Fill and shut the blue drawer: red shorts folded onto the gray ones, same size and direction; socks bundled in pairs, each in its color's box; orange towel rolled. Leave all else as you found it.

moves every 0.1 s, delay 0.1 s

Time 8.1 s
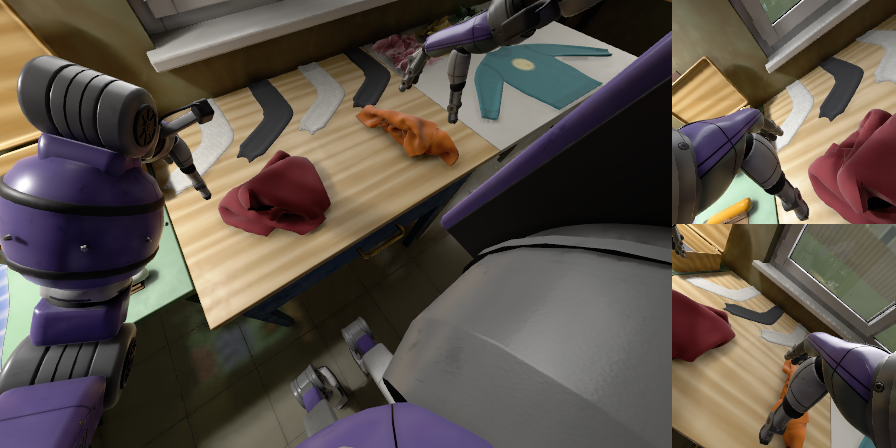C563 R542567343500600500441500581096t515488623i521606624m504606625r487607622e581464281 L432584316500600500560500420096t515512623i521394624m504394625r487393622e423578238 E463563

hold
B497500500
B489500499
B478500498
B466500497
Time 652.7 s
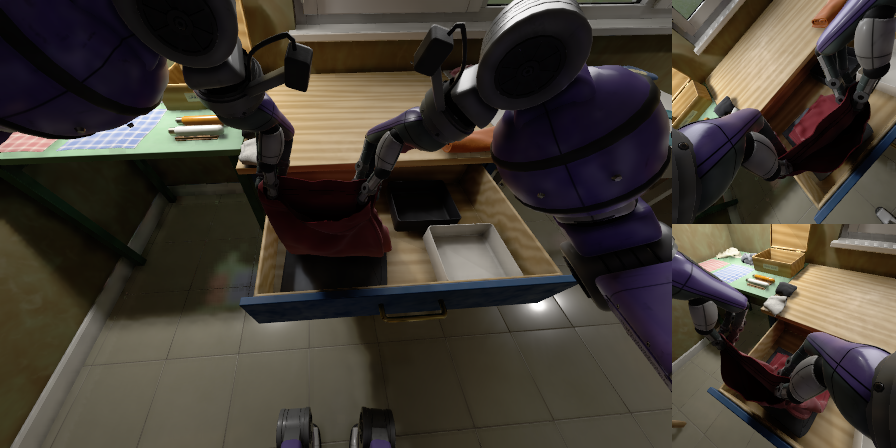C553 R508564307461584462472528592000t514538625i524550626m503551626r488546620e587564276 L476563308489595470483468407000t513462624i517447626m504445625r488453622e405528284 E500553

L495509493
R499502498 L498503497498500501500
R500500499499499500500
hold
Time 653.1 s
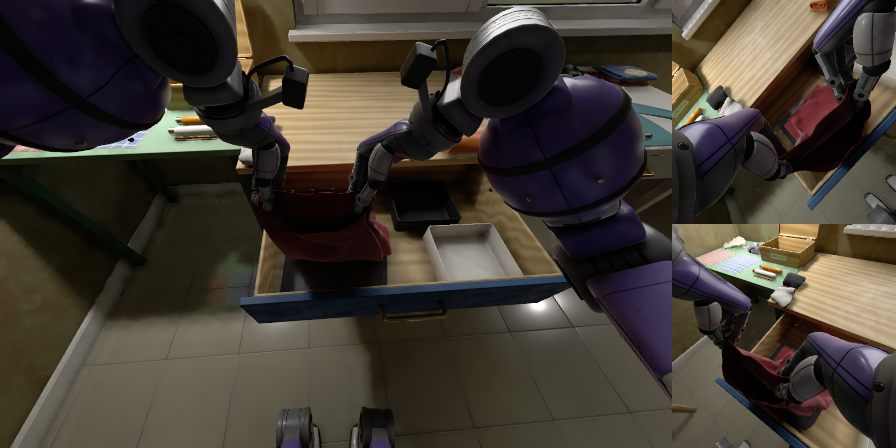C553 R507567305463582457469532589000t514538625i524550626m503551626r488546620e586566276 L474566305489593464486463408000t513462624i517447626m504445625r488453622e404530283 E500553

hold
hold
hold
hold
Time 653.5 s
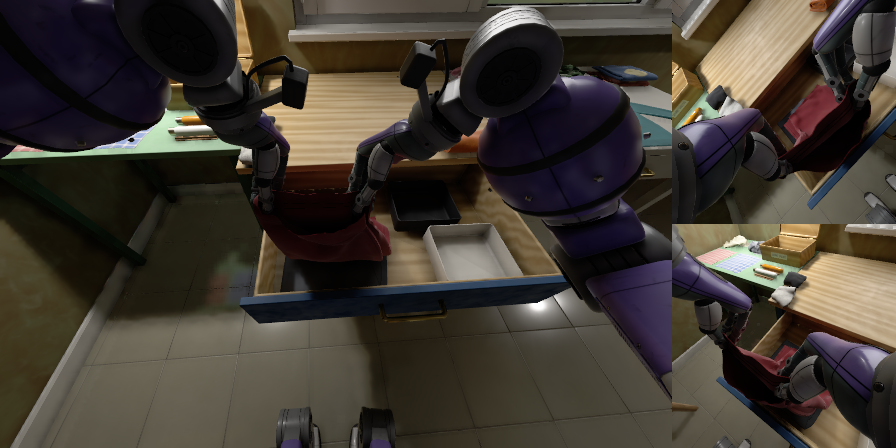C553 R507567305463582456468533589000t514538625i524550626m503551626r488546620e586566276 L474566305488593464486463408000t513462624i517447626m504445625r488453622e404530283 E500553

R500498496499500500500 L500499497499500500500
R500496492e506493501 L499498493498501500500e498492498
R500494488498500500500e510488501 L499497490498501501500e497487497
R499493486497500499500e506490502 L499496487497501501500e498490499
R499492484497500499500e503493502 L498495486497501501500e498494498
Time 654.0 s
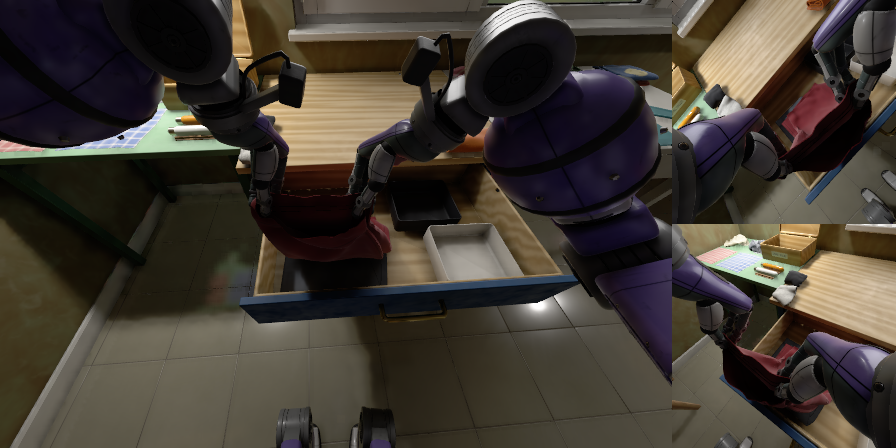C553 R507565302463581455469534589000t514538625i524550626m503551626r488546620e588563276 L474565303488592462485461409000t513462624i517447626m504445625r488453622e404527283 E500553

R499493485497499500500e505491501 L498496487497501501500
R499494488e507490501 L498497489497501501500
R500495491498500500500e506491501 L499498492
R500497495e502494501 L499498496499501500500
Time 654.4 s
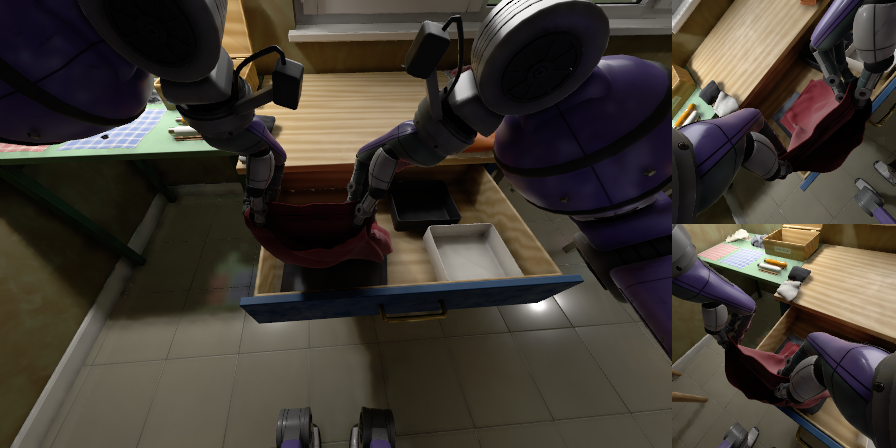C553 R506563295464580452469538587000t514538625i524550626m503551626r488546620e589559277 L473564297486590458484457411000t513462624i517447626m504445625r488453622e403525282 E500553

hold
hold
hold
hold
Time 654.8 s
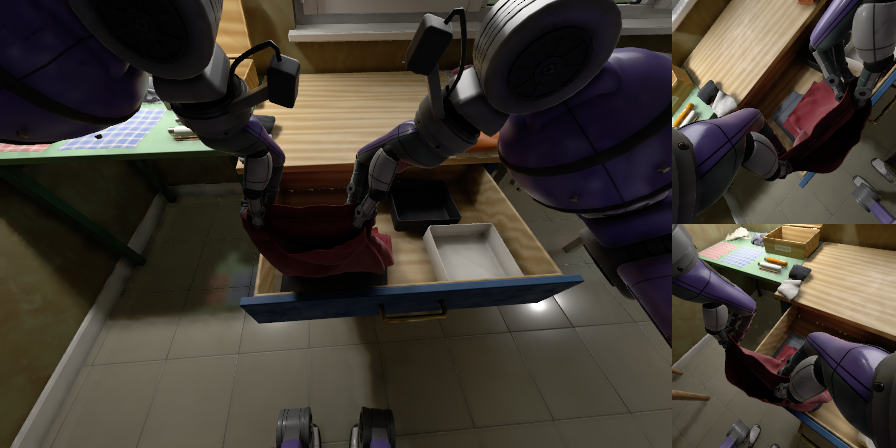C553 R506562294464580452469539587000t514538625i524550626m503551626r488546620e590558277 L473563296486590458483456412000t513462624i517447626m504445625r488453622e403525282 E500553

hold
hold
hold
hold
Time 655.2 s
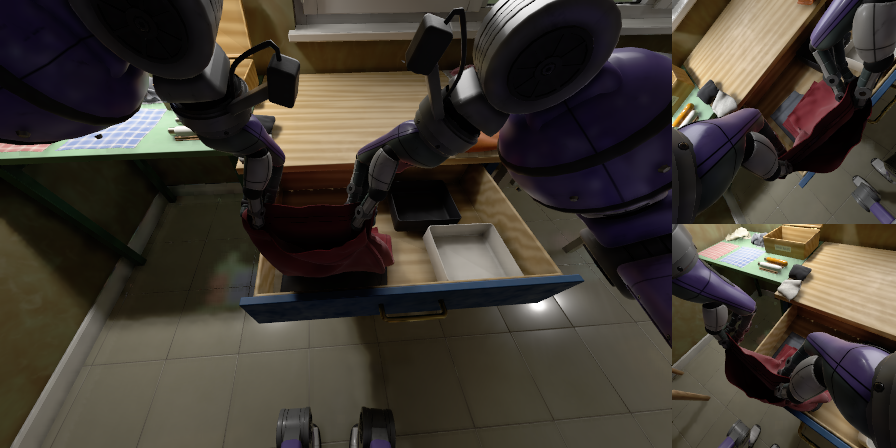C553 R506562294464580452469539587000t514538625i524550626m503551626r488546620e590558277 L473563296486590458483456412000t513462624i517447626m504445625r488453622e403525282 E500553

hold
hold
hold
R501507502 L499507501501500500500
R500515504501500500500 L499514503501499500500
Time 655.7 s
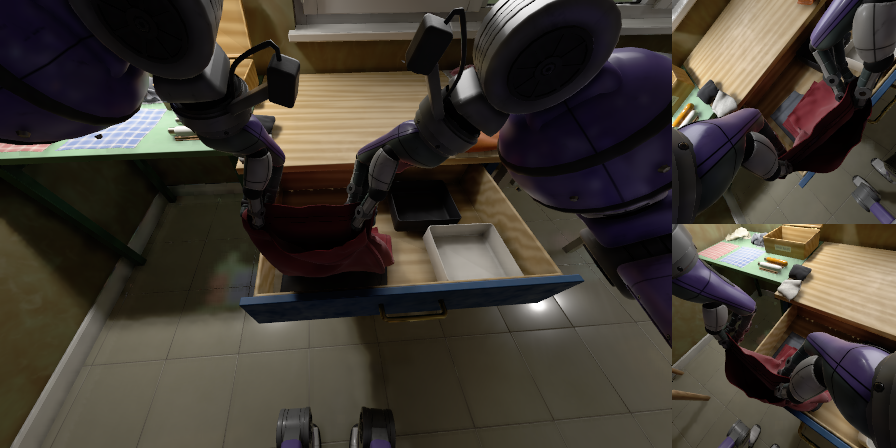C553 R506562294464580452469539587000t514538625i524550626m503551626r488546620e590558277 L473563296486590458483456412000t513462624i517447626m504445625r488453622e403525282 E500553

R500521507502500500500 L498520506502499500500
R499524510502499500500 L498523509502499500500
R499524514 L498523512502499500500
R499522517501499501500 L497521516
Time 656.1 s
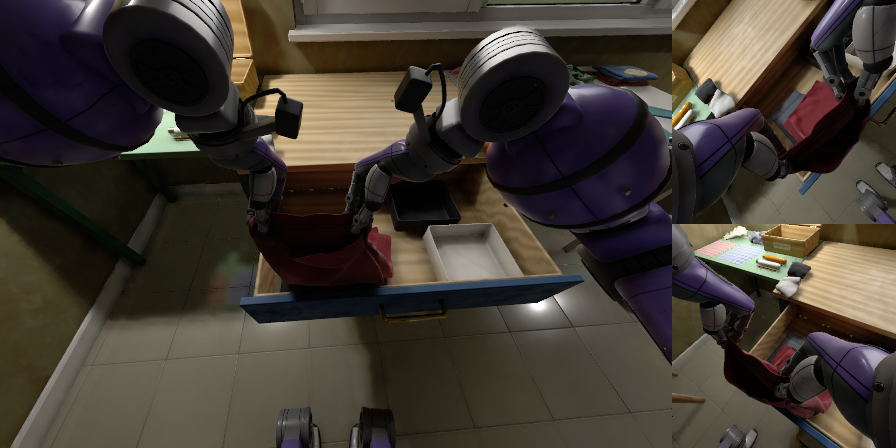C553 R505571297464581453469537587000t514538625i524550626m503551626r488546620e591562274 L473571298487591460484458411000t513462624i517447626m504445625r488453622e402529281 E500553

R498520520 L497520520501499500500
R498519523501499500500 L497519522500498500500
R498517525 L497518523
R499516526500499500500 L498517524
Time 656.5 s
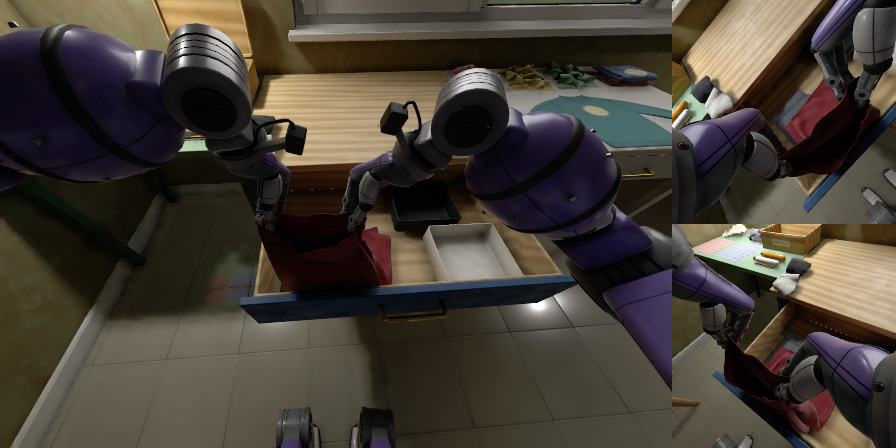C553 R505579305464581453467536587000t514538625i524550626m503551626r488546620e589566273 L472579306488591460486459410000t513462624i517447626m504445625r488453622e402534281 E500553

R499514526500499500500 L498515525501499500500e506503504
R499514526 L498514526
R499515526501499500500 L498514526
R499515526 L498515525
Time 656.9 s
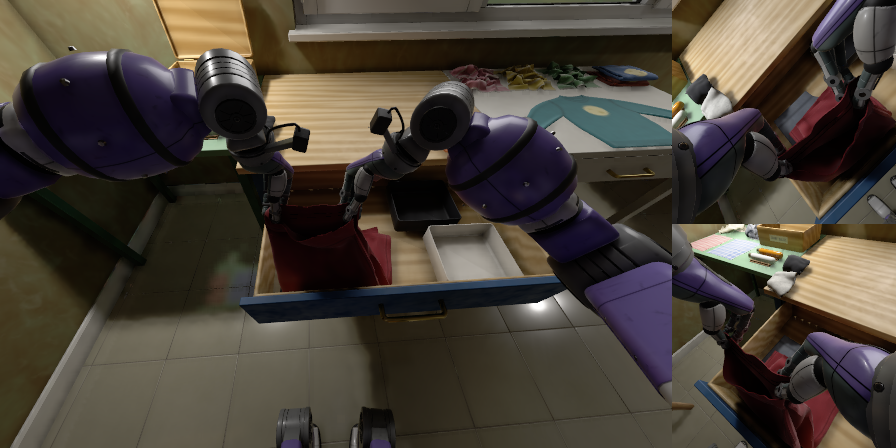C553 R504586316465581452466536587000t514538625i524550626m503551626r488546620e585567276 L471586317489591460487459410000t513462624i517447626m504445625r488453622e404536283 E500553

R499516525 L498516524
R499517525 L498517524
R500518524 L498518525
R500518524 L498519524
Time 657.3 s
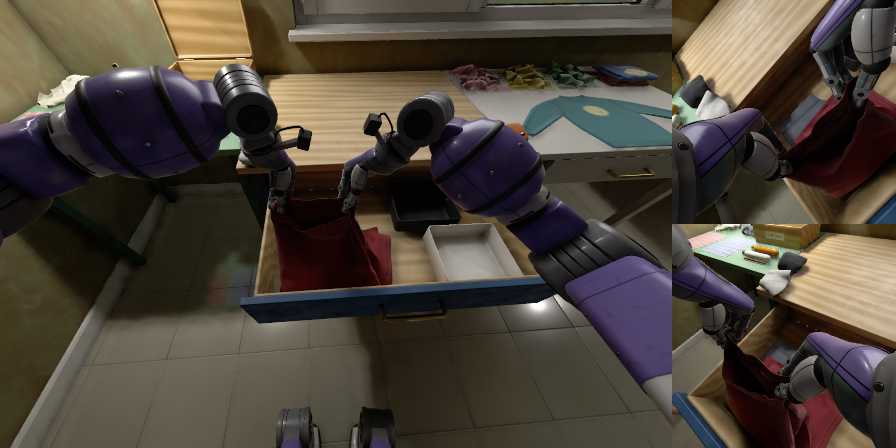C553 R503593327465581452465536587000t514538625i524550626m503551626r488546620e580568278 L471593327489591460487459410000t513462624i517447626m504445625r488453622e408540285 E500553

R500518523 L499519523501499501500
R499519523 L499519523
R500520522 L498520522501500500500
R500520521502501500500 L499521521e511506504
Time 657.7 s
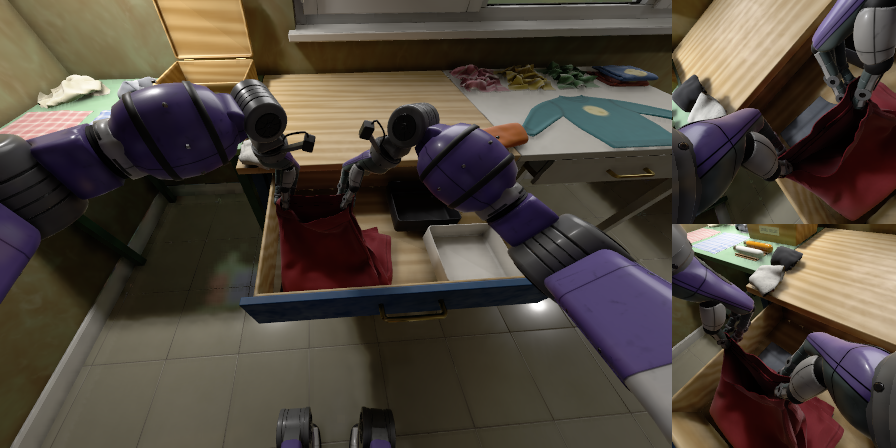C553 R503601337465581452465536587000t514538625i524550626m503551626r488546620e574568281 L471601337489591460488459410000t513462624i517447626m504445625r488453622e414543288 E500553

R500521520 L499522521502500500500e513506505
R501522519 L499522519503500500500
R500523518502501500500 L499523517
R500524517503501500500 L499524517503500500500
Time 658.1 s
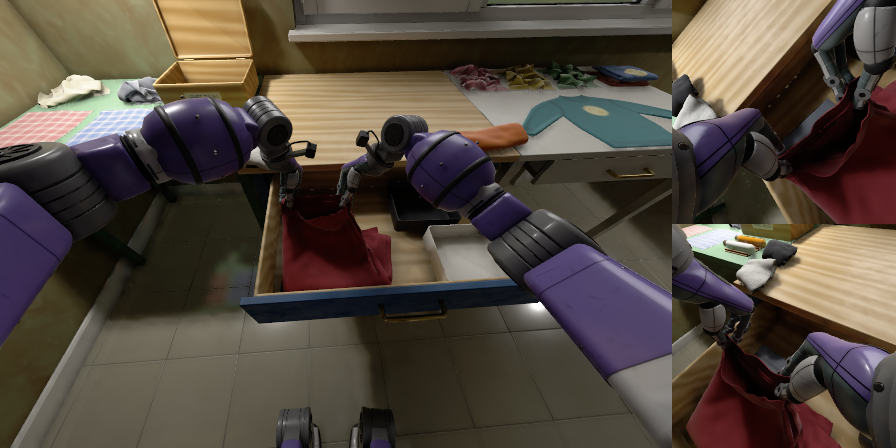C553 R503610346465581454466535587000t514538625i524550626m503551626r488546620e568569283 L471610346489592462488460409000t513462624i517447626m504445625r488453622e419547290 E500553

R501526516503501500500 L499525516503500500500
R501526514 L499526515503500500500
R500526513502501500500 L499527514503500500500
R500525513503502500500 L499526512503500500500
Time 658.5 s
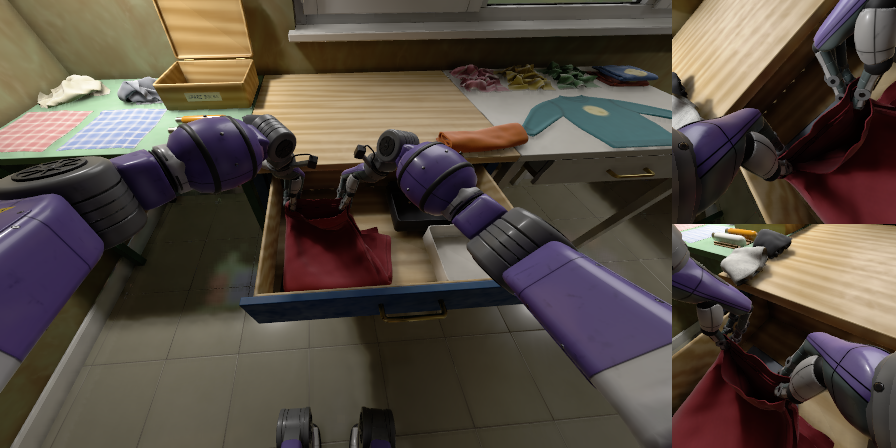C553 R503621353464582456467533589000t514538625i524550626m503551626r488546620e561569285 L471621353490593464487463408000t513462624i517447626m504445625r488453622e425552290 E500553

R501521510503501500500 L499521509503501500500
R501515506502501500500 L500515507503501500500
R501508504 L500508504
R500503502501500500500 L499503501
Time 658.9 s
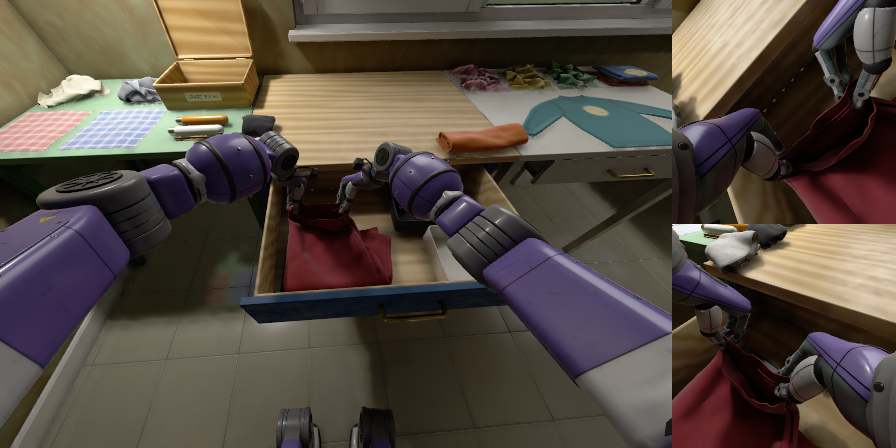C553 R503630357462583459468530590000t514538625i524550626m503551626r488546620e554569286 L471630357490594468486466407000t513462624i517447626m504445625r488453622e430556290 E500553

R500500500
hold
hold
hold
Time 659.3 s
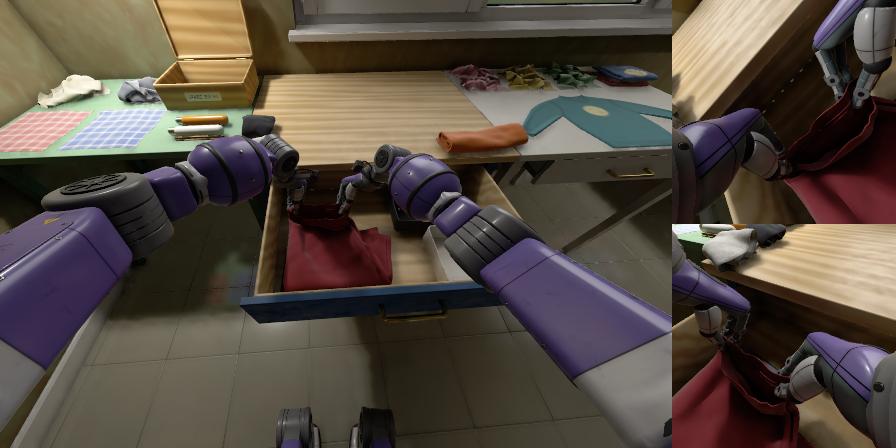C553 R503630357462584460469529590000t514538625i524550626m503551626r488546620e554570286 L471631357490594468486467407000t513462624i517447626m504445625r488453622e430557290 E500553

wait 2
R501500498 L500500498 B502500500
R501500496 L500500496 B504501500
R501500495 L500501495 B506501500
R501500493 L500501493 B507501500
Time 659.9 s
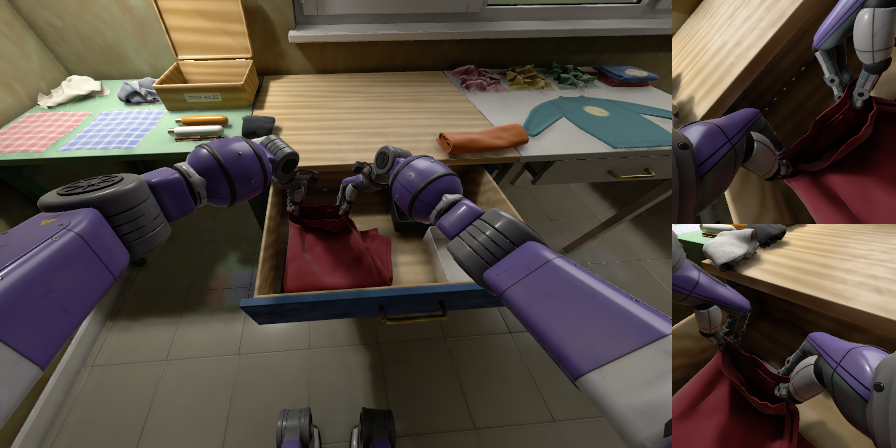C553 R503630356463584460469529590000t514538625i524550626m503551626r488546620e555570285 L471631356490594468487467406000t513462624i517447626m504445625r488453622e430557290 E500553

R501500491 L501500491e492497499 B509501500
R502500490 L501500490 B510501500
R502500489e515505493 L500500489 B511501500
R501500487 L501500487 B513501500
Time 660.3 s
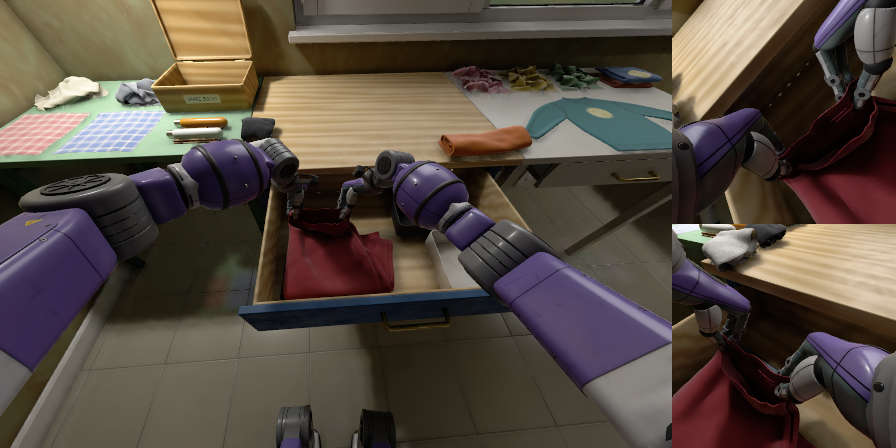C553 R504630352463584460469529590000t514538625i524550626m503551626r488546620e560573282 L471631352490594469486467406000t513462624i517447626m504445625r488453622e426556289 E500553

R502500486 L501500486 B514501500
R502501486 L501501485 B515501500
R502500485 L501500484 B515501500
R502500483 L501500484 B516502500
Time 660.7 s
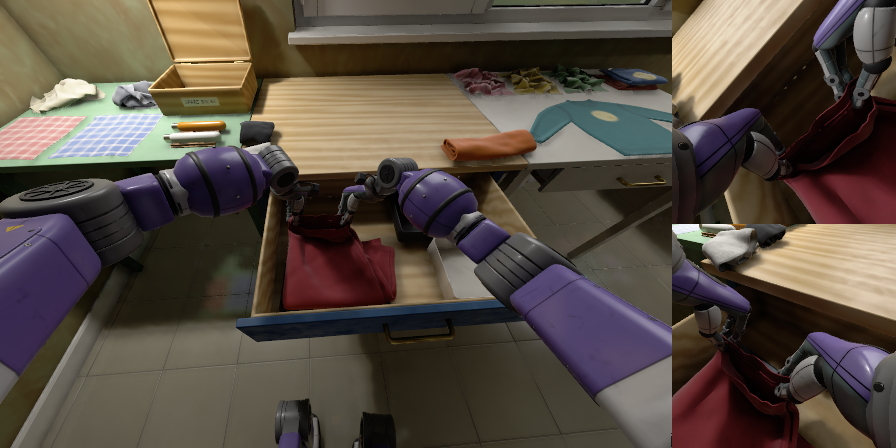C553 R504631346463584460469529591000t514538625i524550626m503551626r488546620e566576278 L471631346490594469486467406000t513462624i517447626m504445625r488453622e422557287 E500553

R502500484 L501501484 B516502500
R501500484 L501500483 B516502500
R502500485 L501500484 B516501500
R502499485 L501500485 B515501500
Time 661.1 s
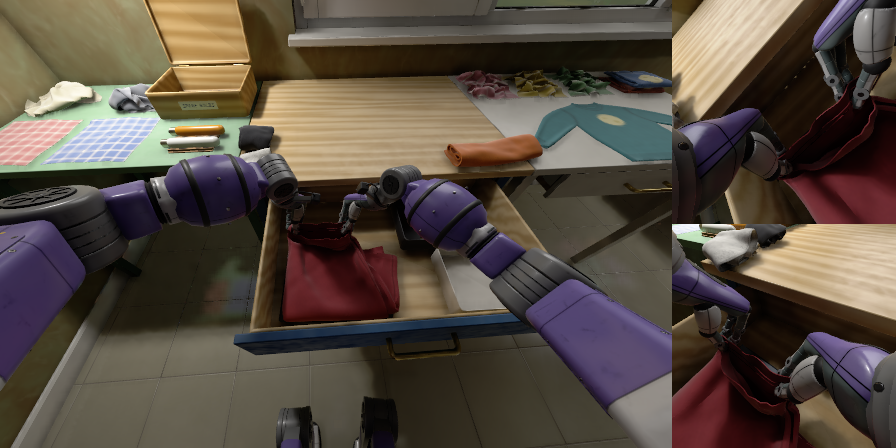C553 R505631339463584460469529591000t514538625i524550626m503551626r488546620e571579273 L472631339490594469487467406000t513462624i517447626m504445625r488453622e417557284 E500553

R502500485 L501500486 B514501500
R502500486 L501500486 B514501500
R502500488 L501500487e495498498 B513501500
R502500489 L501501489e495497498 B512501500
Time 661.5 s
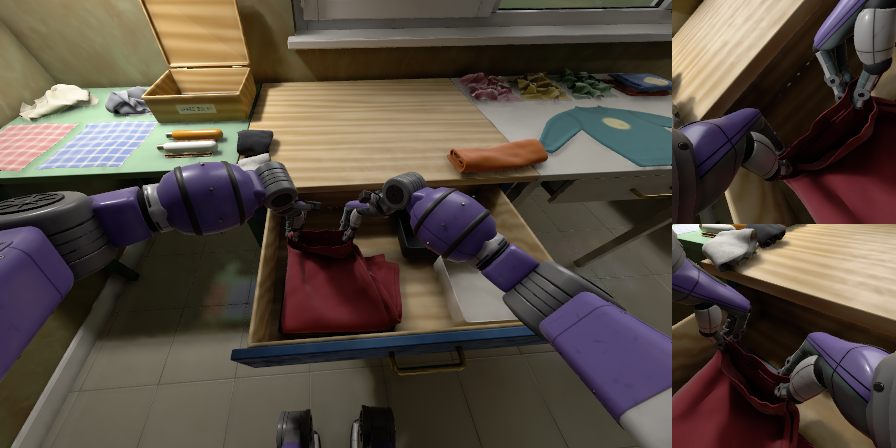C553 R505631333463584460469529591000t514538625i524550626m503551626r488546620e576581269 L473631333490594469487467406000t513462624i517447626m504445625r488453622e414558283 E500553

R501499490 L501500490 B510501500
R501500491 L500500491 B509501500
R501500493 L500500493 B507501500
R501499495 L500500495 B505501500
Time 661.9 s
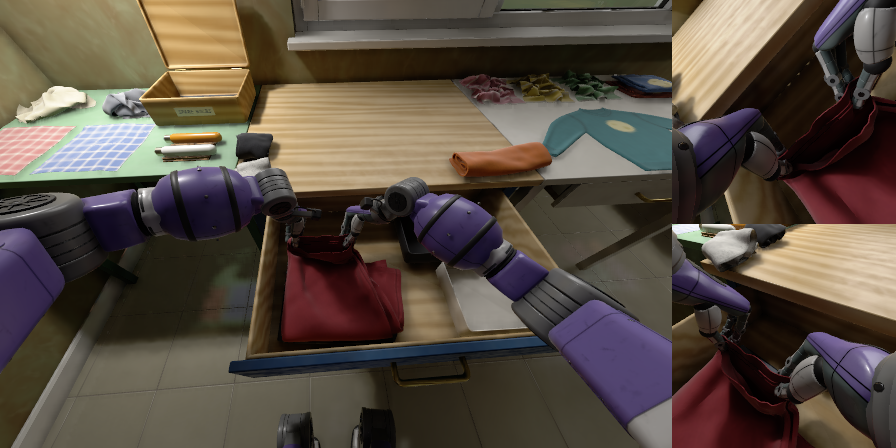C553 R506631329462584460469529590000t514538625i524550626m503551626r488546620e579582267 L473631329490594468487467406000t513462624i517447626m504445625r488453622e412557282 E500553

R501500497 L500500497 B503500500
hold
hold
hold
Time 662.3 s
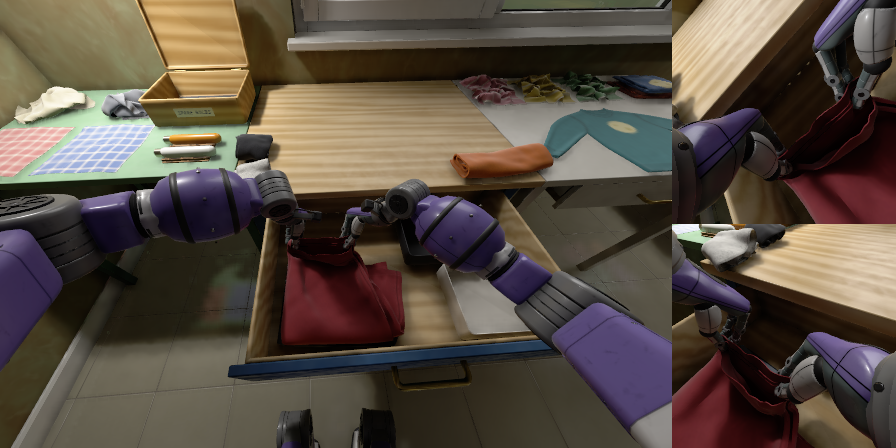C553 R506631327462584460469529590000t514538625i524550626m503551626r488546620e579582266 L473631328490594468486467407000t513462624i517447626m504445625r488453622e412557282 E500553

hold
R500506501 L500506501
R500512503499500500500 L500512502
R500515503 L499515503499500500500
R500514503 L500514503
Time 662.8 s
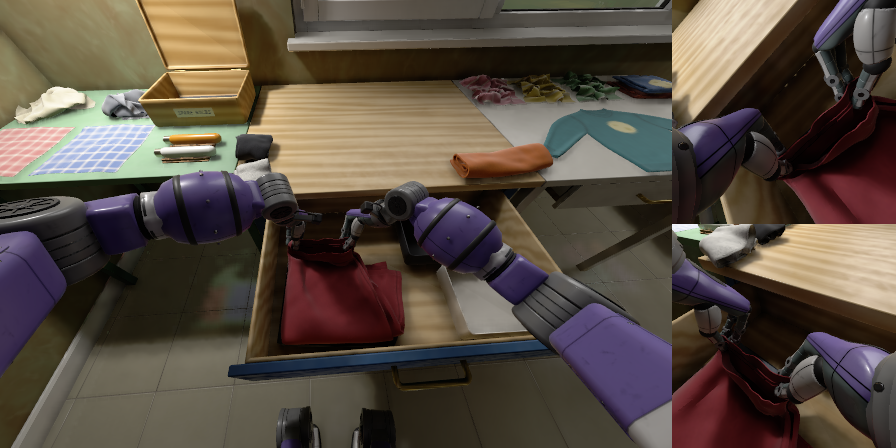C553 R506633328462583460469530590000t514538625i524550626m503551626r488546620e578583266 L473633328490594468487467407000t513462624i517447626m504445625r488453622e413559282 E500553

R500514503 L500514502
R500514503499499500500 L499514502
R500509501 L499509501
R500503500500500500500
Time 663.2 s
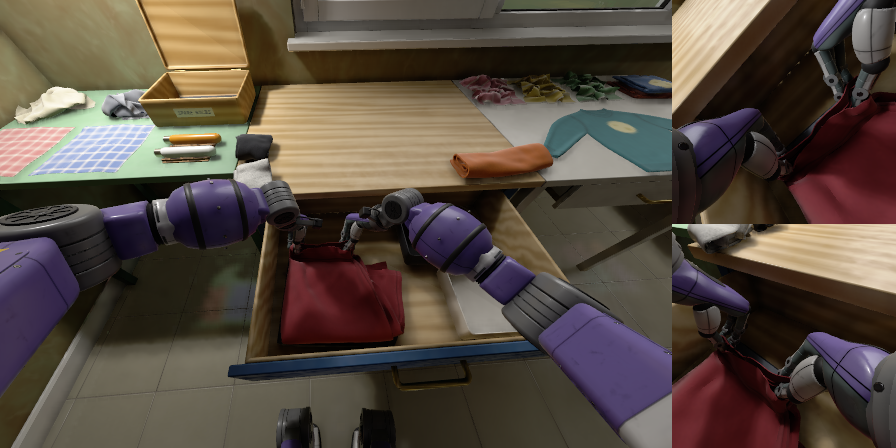C553 R506640329463583458468531590000t514538625i524550626m503551626r488546620e575584267 L473639329490594467487466407000t513462624i517447626m504445625r488453622e415562282 E500553

hold
L500500500
hold
Rt503520492i496489495m501495496r500503501 Lt504481492i503513495m500503498r499496501
R500500501501500500500t501504497i498502499m500506499r500508501 L500500501t503496498i504500499m500494500r499489501
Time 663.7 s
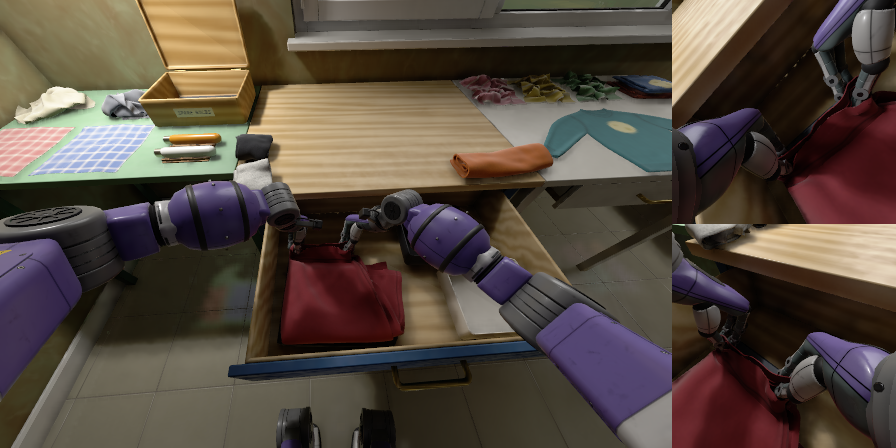C553 R506640329463583459468530590000t514538625i524550626m503551626r488546620e575584267 L473640329490594467487466407000t513462624i517447626m504445625r488453622e415562282 E500553

R500499502t501489499i499515500m500515499r499518502 L500500502501500500500t502511500i502486500m500488500r499481500
R500499503501501501500t502485500i499519501m500512500r500521501 L500500503t501515500i501483499m500487500r500481499
R500499503502501501500t501484500i498519499m501513500r500514500 L500500503502500500500t500517500i501484499m500490500r501488499
R500500503t500493500i498510499m500507500r500507500 L501499503t500508500i501493500r501494500
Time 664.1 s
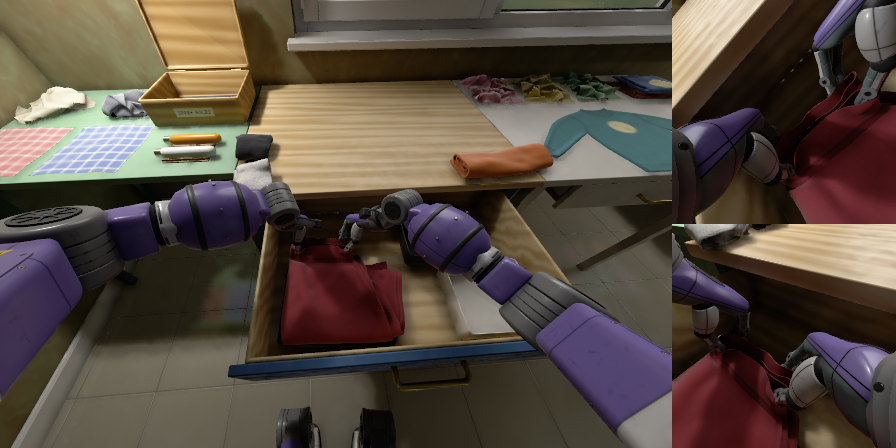C553 R506640330462583460469529590018t515530624i522562626m504564625r487564622e575584267 L473640330490594468487467407020t515470624i520435626m504435625r487435622e415562282 E500553

R500500503501501500500i499503499m500504500 L500499503502500500500t500502500i500499500
R500499504502501500500i500499500r500501500 L500500503
R500499503 L500500502501500499500
R500500502 L500500502501500499500
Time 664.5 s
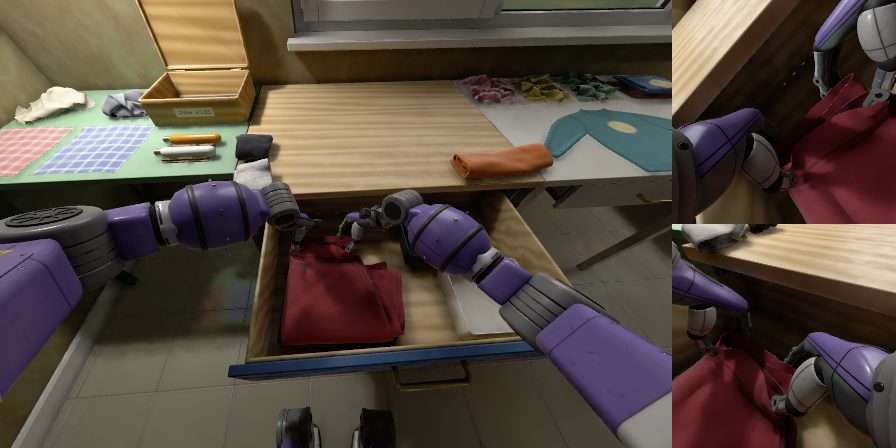C553 R506640332461584462470527591033t515523624i521571625m504570625r487571622e575585267 L473640332490595471487470406033t515477624i521429625m504429625r488429622e415562282 E500553

hold
hold
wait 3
L501499500
hold
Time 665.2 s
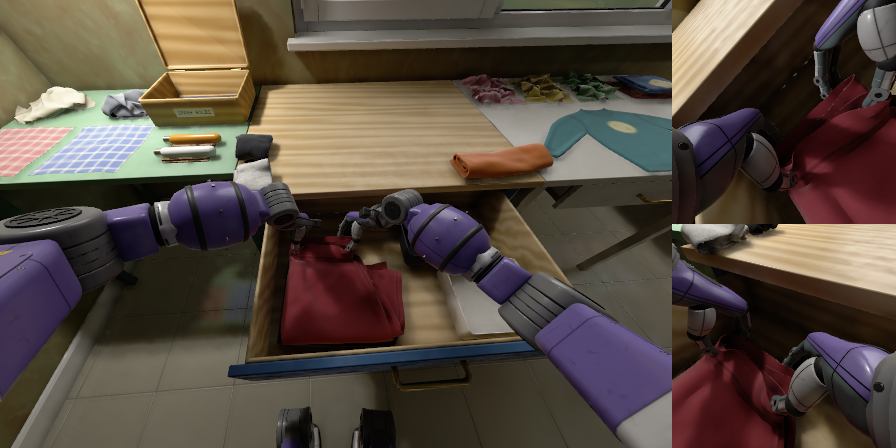C553 R506640332461584463470526592032t515523624i521570626m504570625r487571622e575585267 L473640332491595472486471405033t515477624i521429625m504429625r488429622e415562281 E500553

hold
hold
R500497503503502501500 L500497503503500500500
R500494507506503502500 L500494507506500499500
R500490508507504502500 L500490508508500499500
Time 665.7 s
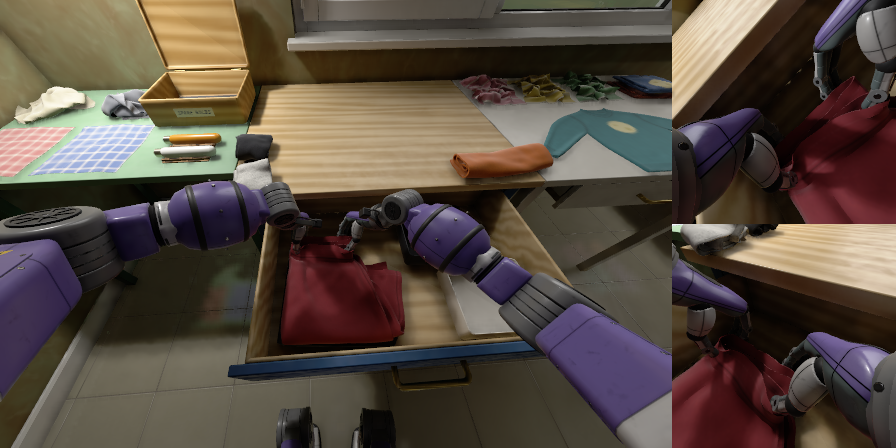C553 R506640333461585465471525592032t515523624i521570626m504570625r487571622e575585266 L473639333491596473486472405033t515477624i521429625m504429625r488429622e415562281 E500553

R501486507508505501500 L499486506510501499500
R501482503509505500500 L500482503510501498500e488493496
R500478498509504498500 L501479499509500498500e488492496
R500474495509504496500 L501474496509500499500e487492495
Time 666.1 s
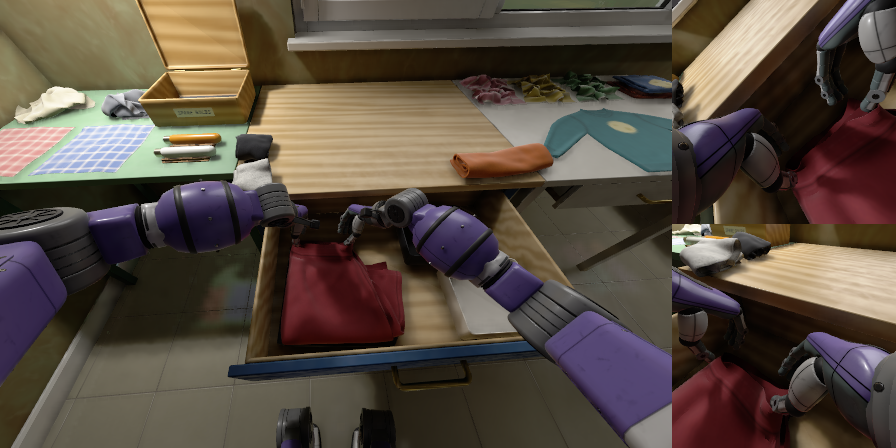C553 R506634336457588478477513596032t515523624i521570626m504570625r487571622e578585264 L473634336493599487485486402033t515477624i521429625m504429625r488429622e411560280 E500553

R501471493508503496500 L501471494508501499500e487492495
R502471493507503496500 L501472492506501499500e488491495
R502473492506502496500 L501474492505500499500e490491496
R502474491504501497500 L500474491504500500500
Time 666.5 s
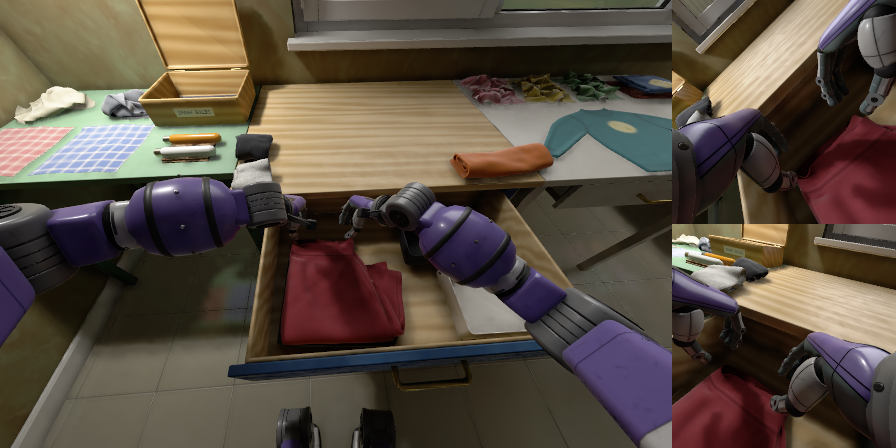C553 R506622334462592491482502598032t515523624i521570626m504570625r487571622e583585261 L474622334495600499484498401033t515477624i521429625m504429625r488429622e405557278 E500553

R504475489503501497500 L499475489503500500500
R505476488503501497500 L498476488502500500500
R507477487502500497500 L498477488502500499500
R508477486502500497500 L497478486502500499500
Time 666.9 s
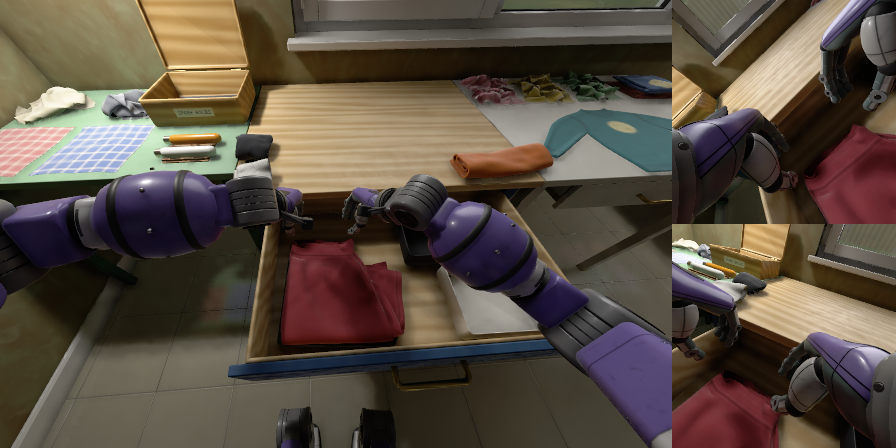C553 R508611330466594498484497599032t515523624i521570626m504570625r487571622e586583260 L473610329495600504484504401033t515477624i521429625m504429625r488429622e401553276 E500553

R508477485502500497500e512491499 L496478484502500500500
R509478483503500497500e513490498 L495478483
R510480483502501497500 L495480483501500500500
R508484485501501498500 L496484485502501500500
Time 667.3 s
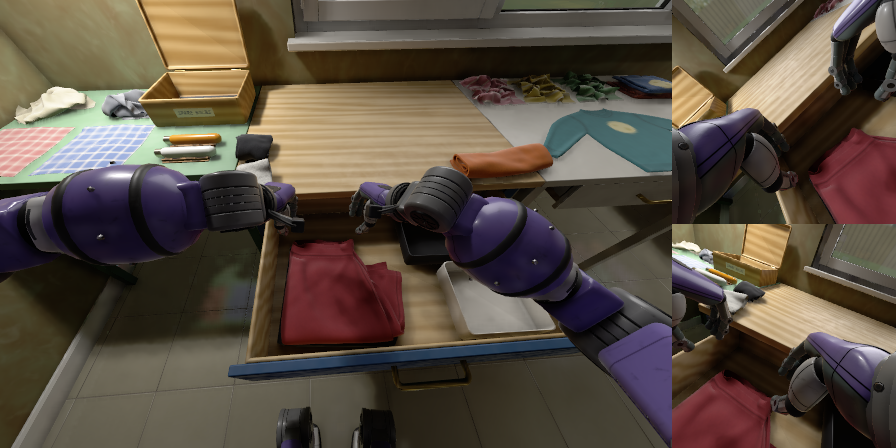C553 R512601323471596502485493599032t515523624i521570626m504570625r487571622e591580259 L472601323496600508484507401033t515477624i521429625m504429625r488429622e397550273 E500553

R506488489501500499500 L496488489
R504494494 L498494495500500500500
hold
hold
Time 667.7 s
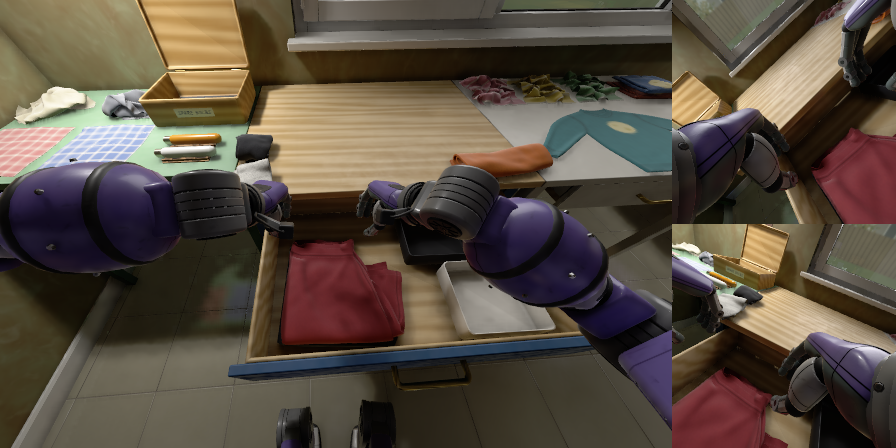C553 R515595318473596504485492599032t515523624i521570626m504570625r487571622e595578258 L470595318496599510484509402033t515477624i521429625m504429625r488429622e394548271 E500553

hold
hold
B502504500
B506512500
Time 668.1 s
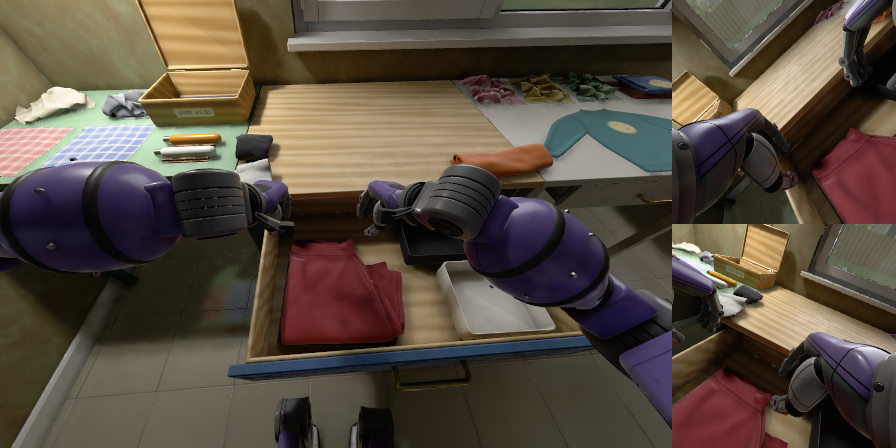C553 R515595318473596504485492599032t515523624i521570626m504570625r487571622e595578258 L470595318496599509484509402033t515477624i521429625m504429625r488429622e394548271 E500553

B510520500
R497501501500500499500 B514527500
B516530500
B516530500
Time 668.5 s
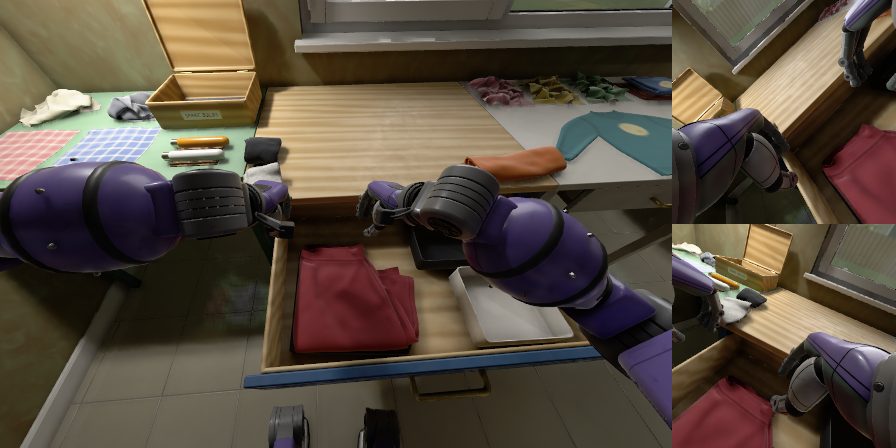C553 R515596318473596504485492599032t515523624i521570626m504570625r487571622e596578257 L470595318496599509484509402033t515477624i521429625m504429625r488429622e396548270 E500553

R501500500 B514527500
B511523500
B508516500
B504508500
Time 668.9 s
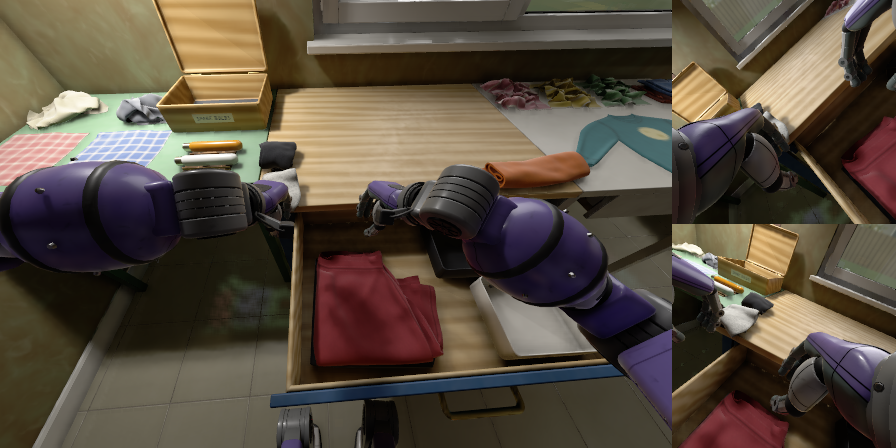C553 R515596318473596504485492599032t515523624i521570626m504570625r487571622e596578257 L470595318496599509484509402033t515477624i521429625m504429625r488429622e395548270 E500553

L501500499
hold
hold
hold
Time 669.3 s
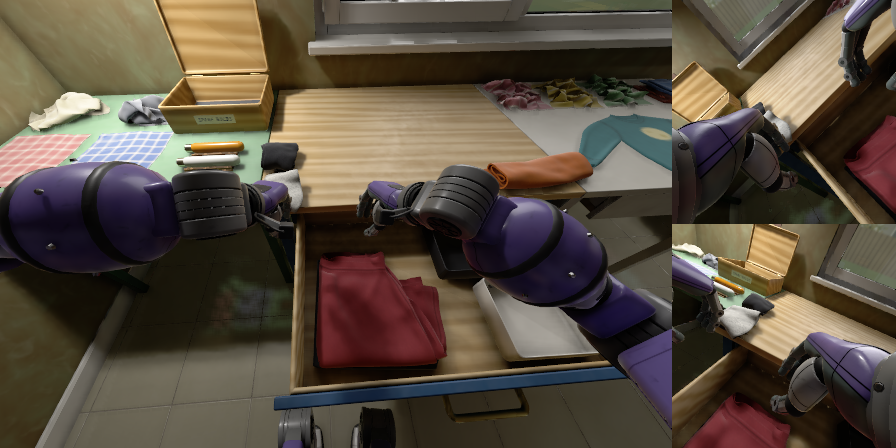C553 R515596318473596504485492599032t515523624i521570626m504570625r487571622e594578258 L470595318496599509484509402033t515477624i521429625m504429625r488429622e393548271 E500553

hold
hold
R497495502500500499500t500499501i500501500m500501500r500502500 L491494501500499500500t500501500i500499500m500498500r500498500
R492489504501500498500t500493501i500507500m500507500r500507500 L480488503500499499500t500507500i500493500m500493500r500492500
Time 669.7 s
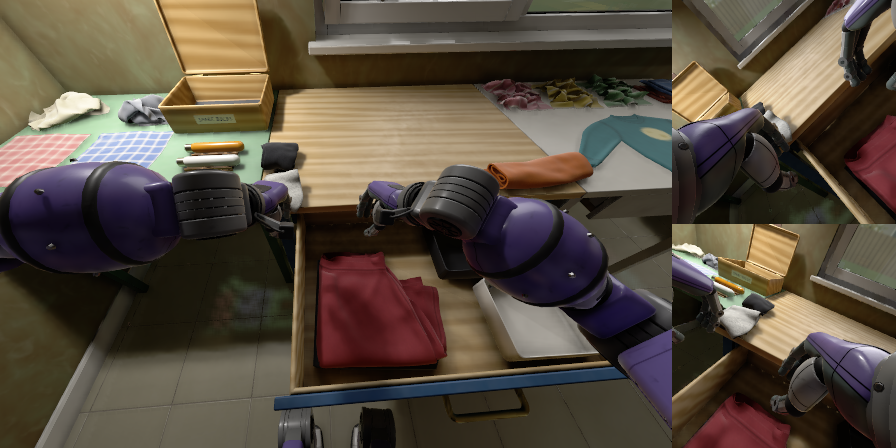C553 R515596318473596504485492599033t515523624i521570626m504570625r487571622e594578258 L470595318496599509484509402033t515477624i521429625m504429625r488429622e394548271 E500553

R486484506501500497500t500488500i500513500m500512500r500512500 L471483505500498498500t500513500i500487500m500488500r500488500
R483482508501500496500t500485500i500516500m500516500r500516500 L467481506501497498500t500516500i500484500m500484500r500486500
R481482511502500496500t500483500i500517500m500517500r500516500 L465481508501497498500t500517500i500483500m500483500r500484500
R480483512502499496500t500483500i500515500m500517500r500515499 L464482509500497498500t500517500i500487500m500483500r500485500
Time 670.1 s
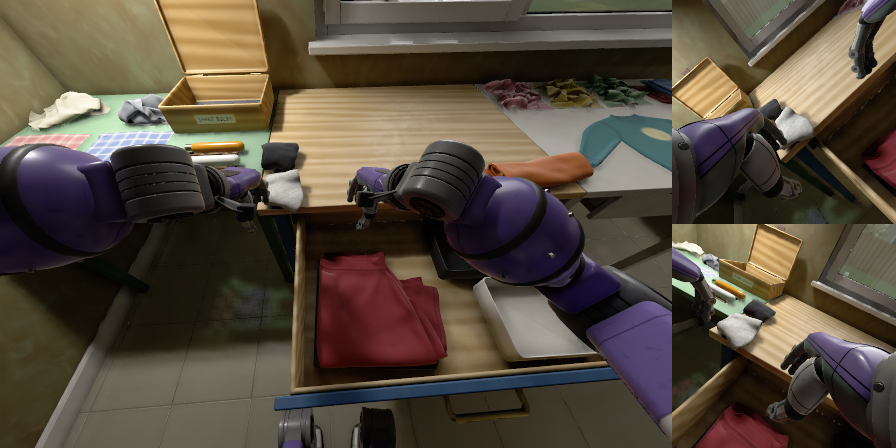C553 R509589321478597505485491598062t515509625i521586626m504586626r487586622e588577266 L457588320498599510488510401063t515492624i521413625m504414625r488414622e386543262 E500553

R479486513501499496500t500484499i500516499m500517500r500516500 L466483510500497498500t500517499i500487500m500483500r500482500
R477490514501500496500t500488498i500511498m500512499r500510500 L467484511500498498500i500491500
R475493515501500495500r500507500 L467487512500499498500t500506499i500494499
R474494516500499495500 L468489512500500498500i500497499
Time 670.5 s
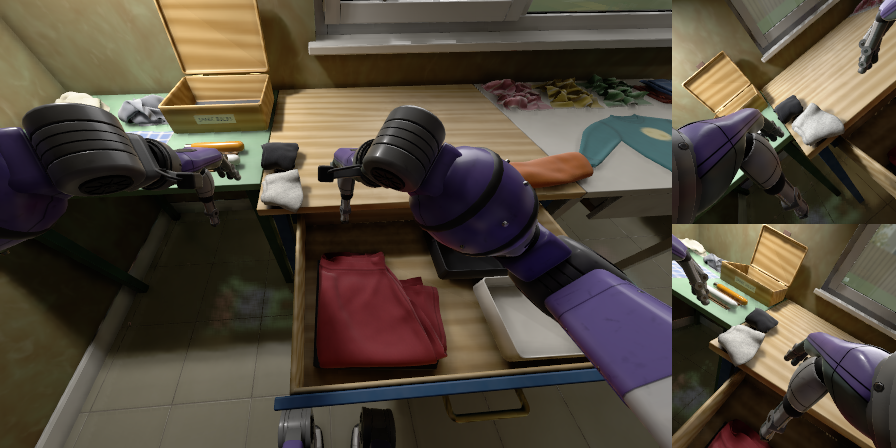C553 R500583327484598507483490598096t515489624i521604624m504605625r487604622e576574276 L442581325501600510491510401096t515511623i521397625m504395625r488394622e379537252 E500553

R472495518498499496500i500501500 L468489514500501498500
R470496520498499495500 L469489516500501497500
R468497521498499495500e466483518 L470491517499501497500
R465497523498498495500e464480516 L470492518499501497500e498493496
